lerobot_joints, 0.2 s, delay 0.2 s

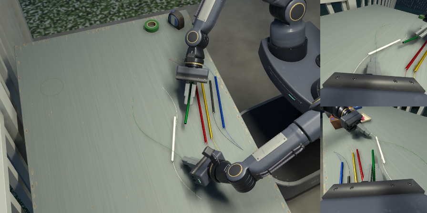R joints 2 40 9 98 63 19 67, 594 -30 52, 48 66 -58, 80 -59 0, 8. L joints 14 60 3 51 42 60 78, 709 165 30, 34 -78 -53, -91 -40 0, 0. Torso joints 394. Camera 1057 714 1196, -25 -54 -80, -90 44 -2
{"right_j1.pos": 2.0, "right_j2.pos": 40.3, "right_j3.pos": 9.5, "right_j4.pos": 98.3, "right_j5.pos": 63.1, "right_j6.pos": 18.9, "right_j7.pos": 67.2, "right_grip.pos": 7, "left_j1.pos": 13.6, "left_j2.pos": 60.3, "left_j3.pos": 2.6, "left_j4.pos": 51.5, "left_j5.pos": 41.7, "left_j6.pos": 60.3, "left_j7.pos": 78.3, "left_grip.pos": 0, "t1.pos": 394.1}

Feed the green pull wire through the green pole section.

{"right_j1.pos": 11.5, "right_j2.pos": 27.9, "right_j3.pos": 8.2, "right_j4.pos": 111.3, "right_j5.pos": 63.7, "right_j6.pos": 22.2, "right_j7.pos": 62.5, "right_grip.pos": 5, "left_j1.pos": 9.0, "left_j2.pos": 60.4, "left_j3.pos": 1.8, "left_j4.pos": 50.8, "left_j5.pos": 41.4, "left_j6.pos": 56.5, "left_j7.pos": 82.8, "left_grip.pos": 8, "t1.pos": 394.2}
